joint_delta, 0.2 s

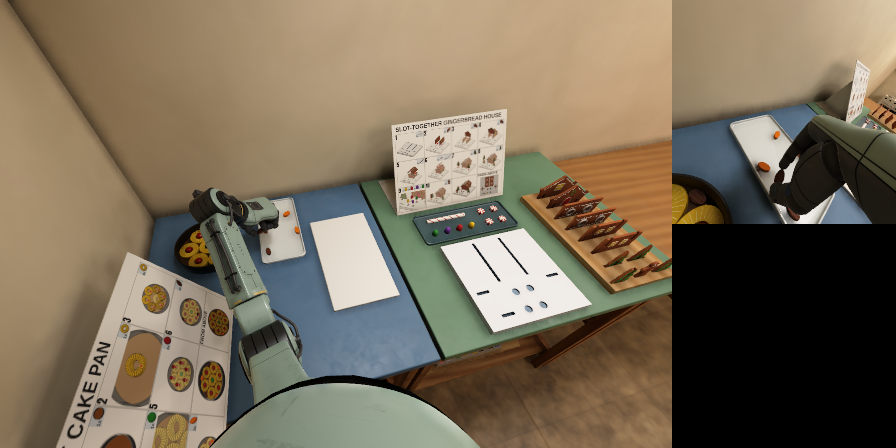R joints -33 34 80 -34 -92 70, 703 282 67, 13 13 -98, 75 -66 2, 12, tips 19 33 148, 21 77 150, 8 53 86, -13 48 76. Torso joints 668. Base. Camera 109 5 766, 67 5 -74, 7 -100 0

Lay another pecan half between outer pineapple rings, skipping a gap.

R479500510518527490497t500502500i500498499m500500501r500500501 B500500500
